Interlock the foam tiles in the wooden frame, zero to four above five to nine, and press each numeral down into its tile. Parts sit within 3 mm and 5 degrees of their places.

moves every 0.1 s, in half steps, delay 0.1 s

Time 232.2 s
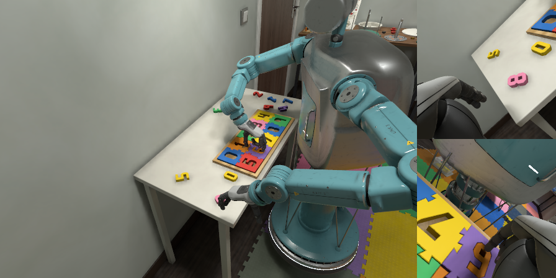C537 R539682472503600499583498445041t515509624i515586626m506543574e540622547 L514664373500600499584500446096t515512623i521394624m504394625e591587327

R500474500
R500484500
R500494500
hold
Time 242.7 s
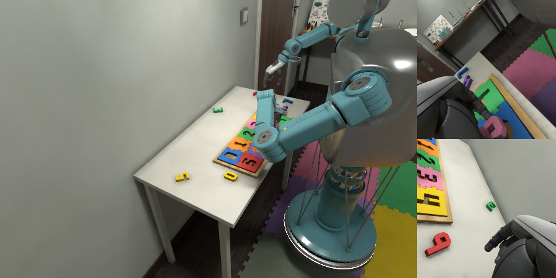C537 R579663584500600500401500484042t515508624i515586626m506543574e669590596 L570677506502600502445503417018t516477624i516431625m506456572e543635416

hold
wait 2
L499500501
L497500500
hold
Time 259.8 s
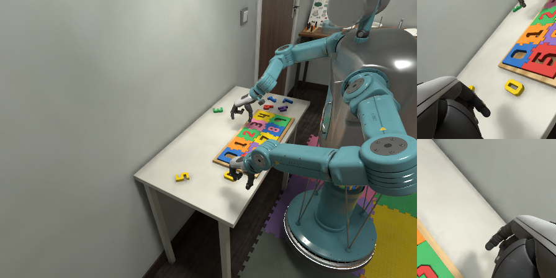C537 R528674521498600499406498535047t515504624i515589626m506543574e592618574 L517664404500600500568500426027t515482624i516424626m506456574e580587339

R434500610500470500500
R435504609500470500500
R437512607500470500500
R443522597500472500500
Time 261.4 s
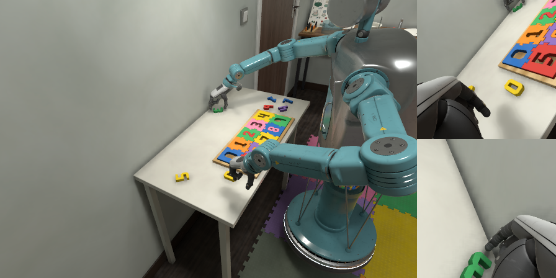C537 R501684565498600500400498493042t515508624i515587626m506543574e594614578 L517664404500600500568500426027t515482624i516424626m506456574e580587339

Rt500504500i500496500
R500504500t500504500i500496500
Rt500504500i500496500
Rt500503500i500496500
Rt500503500i500496500
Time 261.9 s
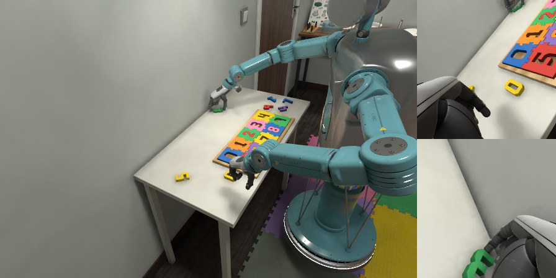C537 R501686565498600500400498493035t515513624i515582626m506543574e594615577 L517664404500600500568500426027t515482624i516424626m506456574e580587339

Rt501500500i500499500
Rm500500499
hold
Rt499502500i500498500m500500498
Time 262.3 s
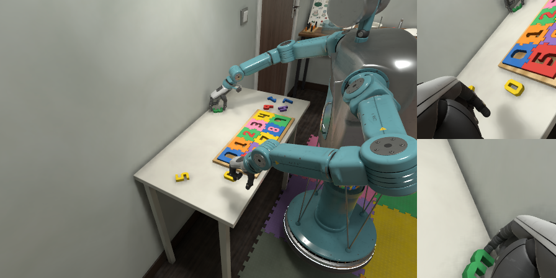C537 R501686565498600500400498493034t516513624i515581626m506544574e594615577 L517664404500600500568500426027t515482624i516424626m506456574e580587339

hold
R500496500
R500478500t500502500e500482508
R501456499
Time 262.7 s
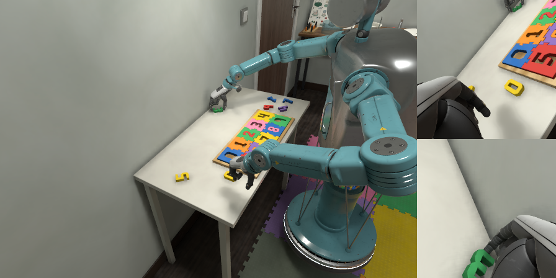C537 R501684565498600500400498493033t515514624i515580626m506544572e594614578 L517664404500600500568500426027t515482624i516424626m506456574e580588339

R505452497500496500500t501501500
R509456492499488499500
R516468485499476499500t501502500i500498500
R523480477500462500500
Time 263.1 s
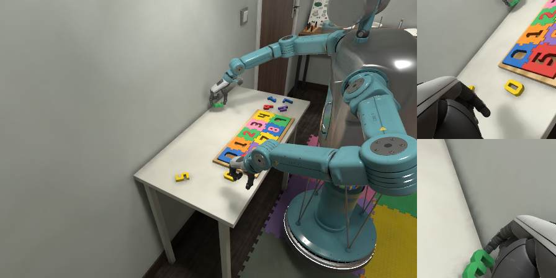C537 R503675564498600500401498487033t515514624i515580626m506544572e596610581 L517664404500600500568500426027t515482624i516424626m506456574e580587339

R534490468501448499500
R542496462501438499500
R546500458500432497500
R546502458499430499500
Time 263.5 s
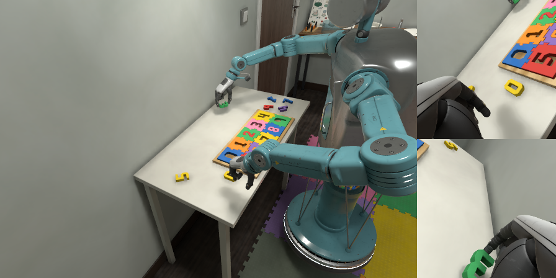C537 R510673557499600501414499449033t516514624i515580626m506544572e599610584 L517664404500600500568500426027t515482624i516424626m506456574e580587339

R546502455499430499500e495508493
R546500455500430497500
R547500456500430497500
R547502456499428499500
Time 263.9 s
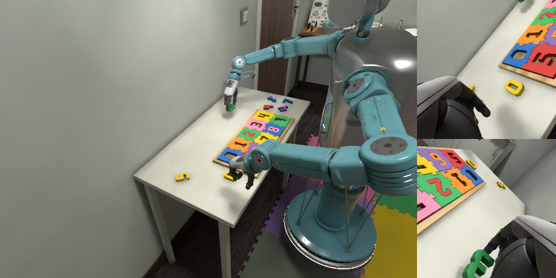C537 R521673546499600500456500410032t516514624i515579626m506544572e598613582 L517664404500600500568500426027t515482624i516424626m506456574e580587339

R547502456499428499500
R546500455500430497500
R547500456500430497500e473498476
R547500456500428497500e472496475
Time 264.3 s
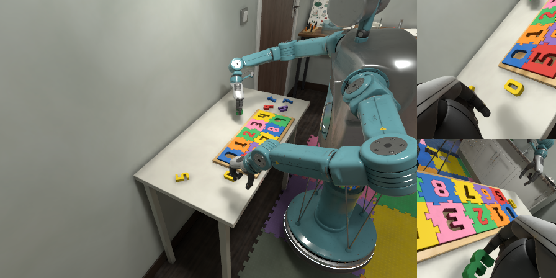C537 R530673538500600499501499400032t516514624i515579626m506544572e595614579 L517664404500600500568500426027t515482624i516424626m506456574e580587339

R547500456501428499500e471498472
R547502456500430500500i500498500e471500472
R544504456499432499500
R543508458500434497500
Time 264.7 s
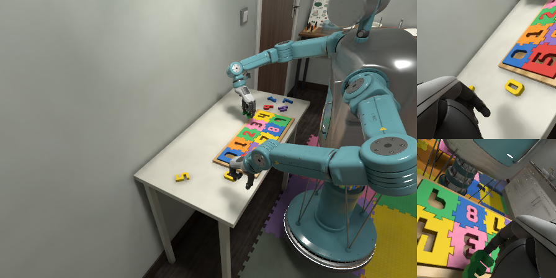C537 R540673529500600499551499414032t516514624i515579626m506544572e589614573 L517663404500600500568500426027t515482624i516424626m506456574e580587339

R538512464500442497500t500502500
R531516471499454499500
R522516482500468500500
R512512489500482500500
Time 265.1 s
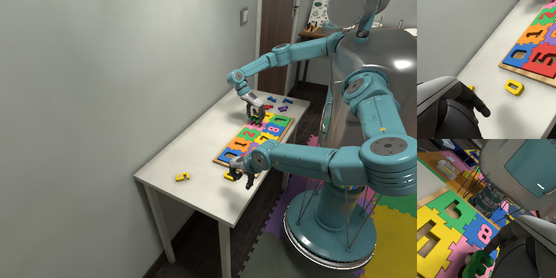C537 R548676522502600499580498441032t516514625i515579626m506544572e585616567 L517664404500600500568500426027t515482624i516424626m506456574e580588339

R505506494500492500500
hold
hold
R500506500499498499500
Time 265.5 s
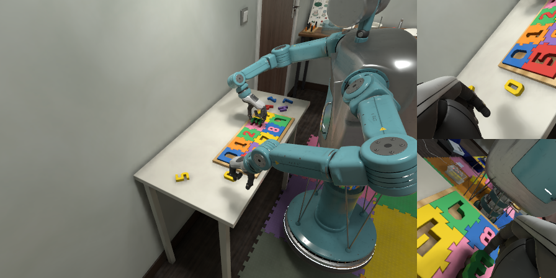C537 R549677520502600499584498445032t516514625i515579626m506544572e584616566 L517664404500600500568500426027t515482624i516424626m506456574e580587339

R500512500497496500500
R500518500
R500518500499500501500
R500514500
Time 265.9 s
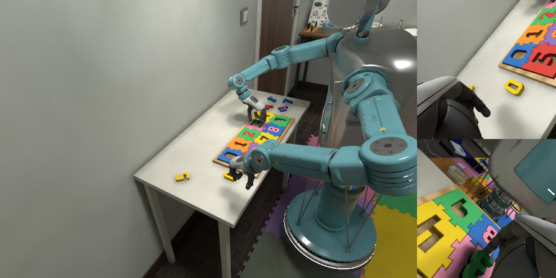C537 R549680520502600498585497447032t516515625i515579626m506544572e584618565 L517664404500600500568500426027t515482624i516424626m506456574e580587339

R500510500
hold
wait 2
Rt500501500i500499500
Rt500501500i500501500
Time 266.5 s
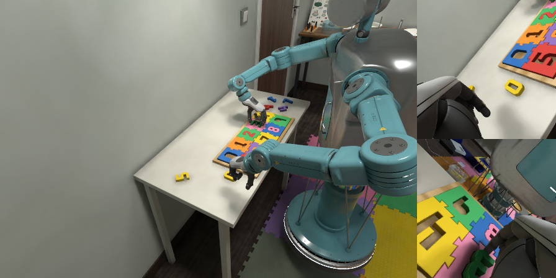C537 R549682520501600497585498447032t516515625i515579626m506544572e585619565 L517664404500600500568500426027t515482624i516424626m506456574e580587339

Rt500499500
Rt500498500i500502500
Rt500497500i500503500
Rt500496500i500503500
Rt500493500i500505500m500500501
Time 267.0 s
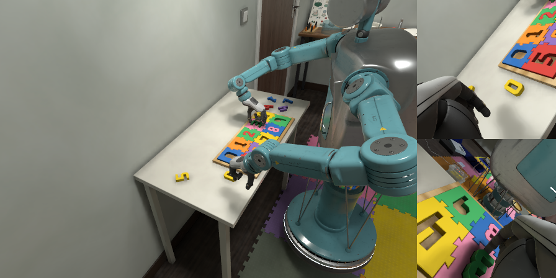C537 R549682520501600497585498447034t516513625i515581626m506544572e585619565 L517664404500600500568500426027t515482624i516424626m506456574e580587339

Rt499492500
Rt499493500m500500502
Rt499495500
Rt500500499
